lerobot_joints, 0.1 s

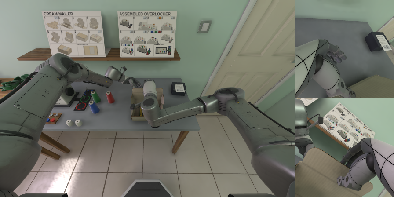R joints 66 32 -91 116 -15 -98 105, 637 4 1012, 67 0 -74, 74 0 67, 28, tips 15 28 134, 25 73 136, 7 73 135, -11 73 131. L joints 87 32 -137 55 32 40 154, 764 66 908, -42 -70 -58, -89 20 40, 84, tips 10 -1 134, 25 -101 135, 6 -101 135, -11 -101 132. Torso joints 748. Base. Head 0 46. Camera 138 1 1448, 69 0 -72, 0 -100 0
{"right_j1.pos": 65.6, "right_j2.pos": 32.1, "right_j3.pos": -90.8, "right_j4.pos": 116.1, "right_j5.pos": -14.5, "right_j6.pos": -98.1, "right_j7.pos": 104.7, "right_grip.pos": 27, "right_thumb_x.pos": 14.9, "right_thumb_y.pos": 28.4, "right_thumb_z.pos": 134.2, "right_index_x.pos": 25.0, "right_index_y.pos": 72.6, "right_index_z.pos": 135.7, "right_middle_x.pos": 6.7, "right_middle_y.pos": 72.7, "right_middle_z.pos": 135.2, "right_ring_x.pos": -10.9, "right_ring_y.pos": 73.2, "right_ring_z.pos": 131.2, "left_j1.pos": 87.4, "left_j2.pos": 32.3, "left_j3.pos": -137.5, "left_j4.pos": 55.4, "left_j5.pos": 32.4, "left_j6.pos": 39.6, "left_j7.pos": 154.0, "left_grip.pos": 81, "left_thumb_x.pos": 10.4, "left_thumb_y.pos": -0.9, "left_thumb_z.pos": 134.2, "left_index_x.pos": 25.1, "left_index_y.pos": -100.8, "left_index_z.pos": 135.4, "left_middle_x.pos": 6.3, "left_middle_y.pos": -100.7, "left_middle_z.pos": 135.2, "left_ring_x.pos": -11.5, "left_ring_y.pos": -101.2, "left_ring_z.pos": 131.5, "t1.pos": 748.3, "forward.pos": 0.0, "left.pos": 0.0, "turn_left.pos": 0.0, "pan.pos": 0.1, "tilt.pos": 45.9}

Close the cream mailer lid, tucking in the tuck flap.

{"right_j1.pos": 65.6, "right_j2.pos": 32.1, "right_j3.pos": -90.8, "right_j4.pos": 116.0, "right_j5.pos": -14.6, "right_j6.pos": -97.8, "right_j7.pos": 104.8, "right_grip.pos": 26, "right_thumb_x.pos": 14.9, "right_thumb_y.pos": 29.4, "right_thumb_z.pos": 134.2, "right_index_x.pos": 25.0, "right_index_y.pos": 71.1, "right_index_z.pos": 135.7, "right_middle_x.pos": 6.7, "right_middle_y.pos": 71.7, "right_middle_z.pos": 135.2, "right_ring_x.pos": -10.9, "right_ring_y.pos": 73.2, "right_ring_z.pos": 131.1, "left_j1.pos": 87.5, "left_j2.pos": 32.3, "left_j3.pos": -137.5, "left_j4.pos": 55.3, "left_j5.pos": 32.4, "left_j6.pos": 39.7, "left_j7.pos": 154.1, "left_grip.pos": 81, "left_thumb_x.pos": 10.8, "left_thumb_y.pos": -1.0, "left_thumb_z.pos": 133.7, "left_index_x.pos": 25.1, "left_index_y.pos": -100.1, "left_index_z.pos": 135.4, "left_middle_x.pos": 6.3, "left_middle_y.pos": -100.0, "left_middle_z.pos": 135.3, "left_ring_x.pos": -11.5, "left_ring_y.pos": -100.6, "left_ring_z.pos": 131.5, "t1.pos": 748.5, "forward.pos": -0.1, "left.pos": -0.1, "turn_left.pos": 0.0, "pan.pos": 0.1, "tilt.pos": 45.9}
